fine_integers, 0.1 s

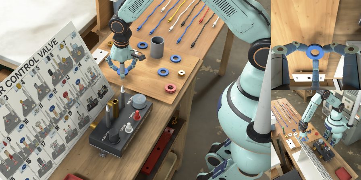R 504 53 33, 0 0 -100, 51 86 0, 41, tips 0 -32 134, 24 13 132, -24 13 132. Base. Camera -49 1047 1067, 31 -63 -71, -89 -45 1
50380,5285,3304,8226,30304,68,4140,0,-3160,13405,2391,1327,13214,-2385,1299,13197,0,0,0

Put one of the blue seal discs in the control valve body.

50238,5777,5218,8230,30324,59,2640,0,-2563,13107,1658,922,12879,-1672,917,12866,1,1,0
